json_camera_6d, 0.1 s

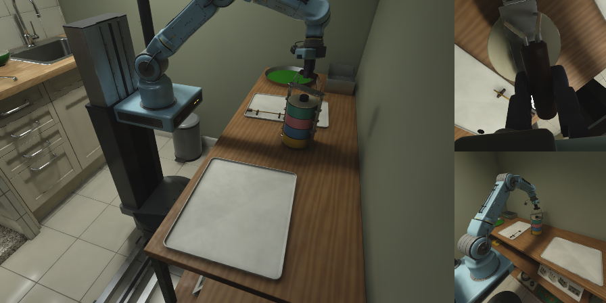R 299 -279 951, -1 94 35, -74 23 -63, 19. Camera 659, 0 -79 -61
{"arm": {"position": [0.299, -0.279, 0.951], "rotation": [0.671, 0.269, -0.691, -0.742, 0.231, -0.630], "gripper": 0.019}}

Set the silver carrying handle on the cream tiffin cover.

{"arm": {"position": [0.300, -0.273, 0.955], "rotation": [0.670, 0.269, -0.692, -0.742, 0.230, -0.629], "gripper": 0.000}}
